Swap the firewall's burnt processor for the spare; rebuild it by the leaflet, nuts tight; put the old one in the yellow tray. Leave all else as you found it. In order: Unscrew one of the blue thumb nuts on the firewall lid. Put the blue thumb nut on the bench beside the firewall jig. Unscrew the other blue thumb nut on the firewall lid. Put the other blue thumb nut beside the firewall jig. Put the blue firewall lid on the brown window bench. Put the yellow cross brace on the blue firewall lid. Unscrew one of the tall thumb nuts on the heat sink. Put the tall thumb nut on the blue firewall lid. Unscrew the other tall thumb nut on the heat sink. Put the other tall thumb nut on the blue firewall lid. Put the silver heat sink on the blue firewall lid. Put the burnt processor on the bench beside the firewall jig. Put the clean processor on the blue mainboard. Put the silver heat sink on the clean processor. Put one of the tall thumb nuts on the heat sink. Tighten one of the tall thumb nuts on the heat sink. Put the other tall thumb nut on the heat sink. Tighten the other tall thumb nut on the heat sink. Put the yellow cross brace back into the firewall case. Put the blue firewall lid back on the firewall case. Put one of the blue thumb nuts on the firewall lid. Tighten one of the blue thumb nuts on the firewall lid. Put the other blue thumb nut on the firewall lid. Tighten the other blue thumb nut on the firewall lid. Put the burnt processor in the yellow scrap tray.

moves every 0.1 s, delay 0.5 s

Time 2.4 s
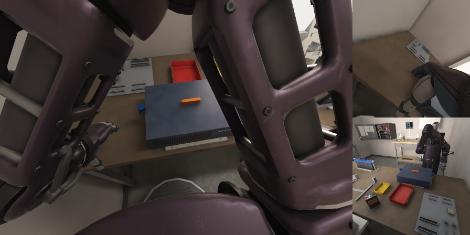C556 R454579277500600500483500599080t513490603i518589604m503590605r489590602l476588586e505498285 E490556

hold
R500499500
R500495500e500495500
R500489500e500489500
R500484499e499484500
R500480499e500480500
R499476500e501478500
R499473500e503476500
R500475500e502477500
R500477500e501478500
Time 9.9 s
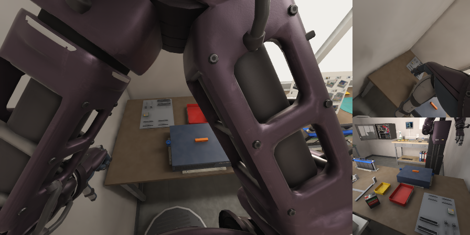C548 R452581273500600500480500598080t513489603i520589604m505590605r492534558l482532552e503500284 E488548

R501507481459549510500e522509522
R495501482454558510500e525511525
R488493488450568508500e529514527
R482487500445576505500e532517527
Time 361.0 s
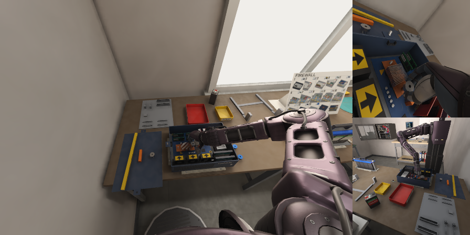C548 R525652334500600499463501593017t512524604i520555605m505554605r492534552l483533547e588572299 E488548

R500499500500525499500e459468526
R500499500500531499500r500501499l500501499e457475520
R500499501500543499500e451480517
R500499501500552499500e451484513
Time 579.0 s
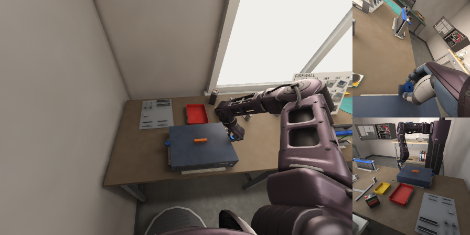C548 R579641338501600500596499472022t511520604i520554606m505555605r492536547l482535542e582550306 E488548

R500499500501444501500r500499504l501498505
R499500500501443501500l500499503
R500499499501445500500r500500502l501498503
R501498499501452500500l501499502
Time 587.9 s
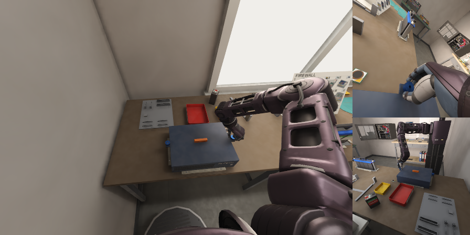C548 R579641338500600500598500481023t512521605i520556605m505556605r492534548l482534544e584549304 E488548

R499499500501443500500r500500505l500499503
R499499499501445500500
R501499499501452500500l500500501
R502499500500460500500r500500502l501500503
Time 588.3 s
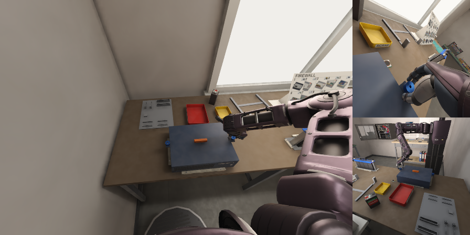C548 R578641338499600499580501559028t512519604i520559605m505559605r492534548l482534544e600552290 E488548

R501500500500466501500
R499499501501476501500
hold
hold
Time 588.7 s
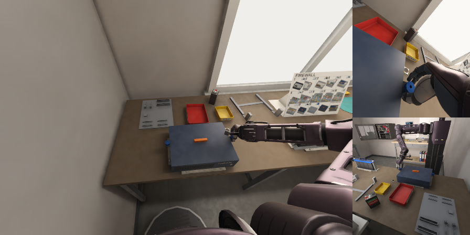C548 R577641338500600499513501599028t513519604i520560605m505560605r492534554l482533547e610555273 E488548

hold
Rt500505500i500495500m501495500
hold
Rt500505500i500494500m500495500
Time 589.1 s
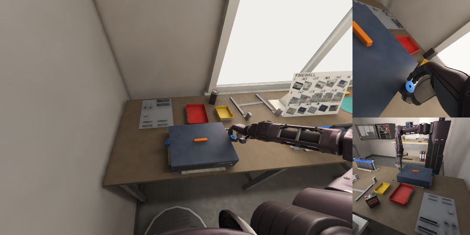C548 R578640338499600500471500596028t513519604i520560605m505560605r492534555l483533550e611556270 E488548

Rt500499500i500494500m500494500
R499500500t500503499i500498499m500498499e500503498
R499500499500503500500t501510497i499496498m500497498r500500499l500500499e500504497
R499501498499516500500t502517496i499495498m499495497r500500497l500500498
R499500499499529499500t502516495i499493498m499494497
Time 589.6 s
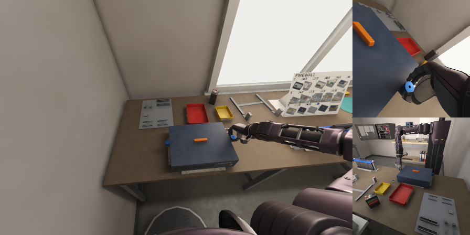C548 R578640338500600500471500596021t513522605i520556606m506556606r492534555l483533550e611556270 E488548

R499499500500538499500t502514496m500493497l500500498
R499500501501546500500r500500498l500500498
R499500501501553500500r500500498
R499499500501556500500r500500498l501500498e482512530
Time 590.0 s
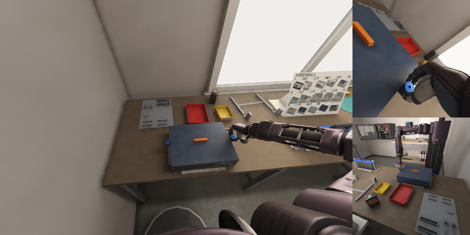C548 R578640338499600500475500597019t512523604i520554605m506554605r492534555l482533549e611556269 E488548

R499500500500556499500
R498501500499551500500t503515496r499500498l500500498e477506533
R498500500499545500500e471486539
R499500500500543500500e467476540
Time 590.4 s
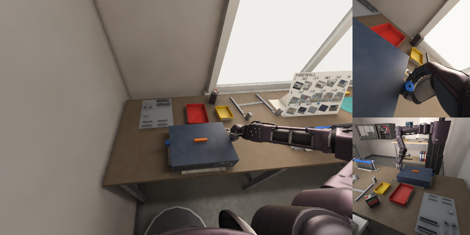C548 R578640338500600500533500594018t512523604i520554605m506554605r492534552l482533547e608557278 E488548

R500499500500549499500t503514496i499492498r500501499l500501499e463478539
R500499500499554499500
R500499500499557500500
R500499500500551500500
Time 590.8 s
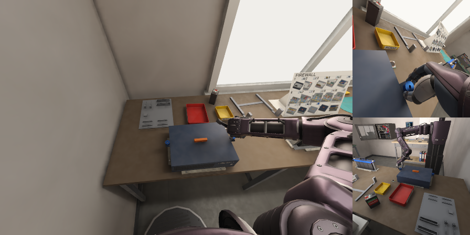C548 R578641338499600500589500546018t511524604i520554605m506554605r492533549l482533545e598559291 E488548

R499499501500531500500t504514496r500501499l500501499e482497511
hold
R500499500501502501500
R500499500
